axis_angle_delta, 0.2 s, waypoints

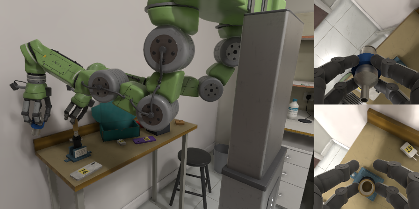R 617 233 194, 45 28 -85, 53 -85 0, 18, tips 18 -17 147, 18 17 147, -18 17 147, -18 -18 147. L 571 386 236, 14 5 -99, 68 -73 5, 14, tips 21 12 144, 18 -18 146, -18 -18 146, -18 17 146. Base. Camera -245 622 492, 64 -73 -25, -75 -66 2

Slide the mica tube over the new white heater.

right position: 0.0 0.0 -2.1; gripper: 1.7; thumb: 0.0 0.0 0.1; index: 0.0 -0.1 0.0; middle: 0.0 -0.4 -0.1; ring: 0.0 0.6 -0.2
left position: 0.0 0.0 0.0; gripper: 0.0; thumb: -0.3 -2.9 -1.8; index: 0.0 4.6 -3.2; middle: 0.0 4.4 -3.1; ring: 0.0 -4.4 -3.0
base: 0.0 0.0 0.0
